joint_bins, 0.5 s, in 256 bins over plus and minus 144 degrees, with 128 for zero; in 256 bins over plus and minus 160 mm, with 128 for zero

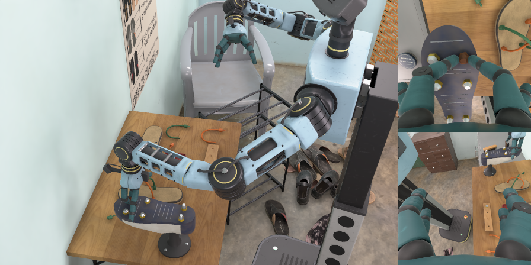R joints 48 51 -35 108 -55 88 -135, 389 -102 418, -30 80 -51, 95 24 -19, 112, tips 19 -66 131, 19 66 131, -19 66 131, -19 -66 131. L joints 53 52 -50 70 -113 90 -72, 534 413 184, 0 0 -100, 15 -99 0, 12, tips 19 12 132, 19 -16 132, -19 -94 113, -19 94 113. Torso joints 865. Base. Camera -14 1266 1341, 27 -70 -66, -93 -37 0

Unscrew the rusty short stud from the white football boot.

128 128 128 128 128 128 128 255 128 128 128 128 128 128 128 128 128 128 128 128 127 123 133 125 122 130 183 0 128 128 128 128 128 128 128 128 128 128 128 128 128 128 128 128
